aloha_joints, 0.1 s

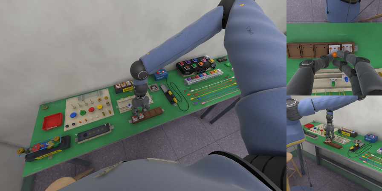R joints 101 20 -119 130 -62 -7 93, 499 -20 58, -3 3 -100, -21 98 3, 1, tips 0 -13 176, 15 16 178, -15 5 175. Torso joints 722. Base. Head -5 52. Camera 131 -10 730, 61 -5 -79, -8 -100 0
[1.756, 0.346, -2.083, 2.262, -1.082, -0.126, 1.623, 0.01, 0.000, -0.013, 0.176, 0.015, 0.016, 0.178, -0.015, 0.005, 0.175, 0.722, 0.000, 0.000, 0.000, -0.083, 0.909]

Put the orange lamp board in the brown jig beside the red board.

[1.750, 0.342, -2.088, 2.264, -1.084, -0.151, 1.646, 0.00, 0.000, -0.008, 0.174, 0.015, 0.008, 0.175, -0.015, 0.005, 0.175, 0.722, 0.000, 0.000, 0.000, -0.084, 0.909]
